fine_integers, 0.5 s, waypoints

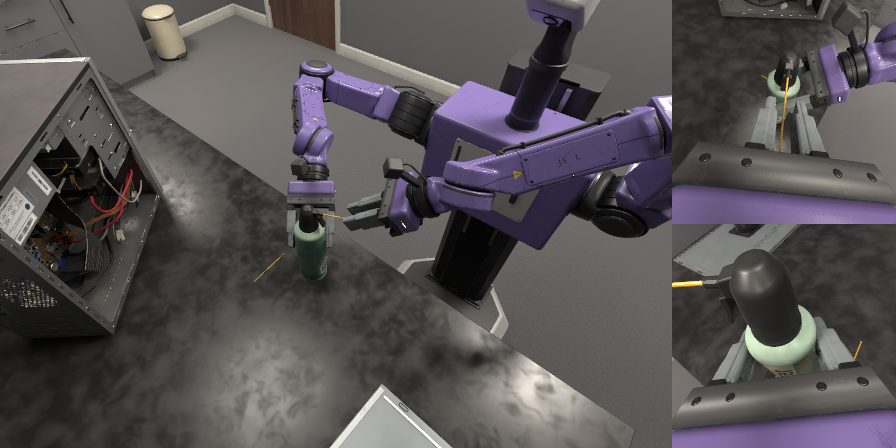R 494 -211 118, 68 52 -51, 60 -80 0, 65. L 451 -135 214, 34 -74 -58, -91 -42 0, 22. Camera 798 117 729, -48 -41 -78, -63 78 -2
49418,-21126,11811,-23619,-7902,-13361,6530,45079,-13488,21444,20354,-13054,10562,2150

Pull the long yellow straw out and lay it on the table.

49433,-21143,11793,-23626,-7939,-13400,5551,45039,-13506,21377,20430,-12981,10599,0
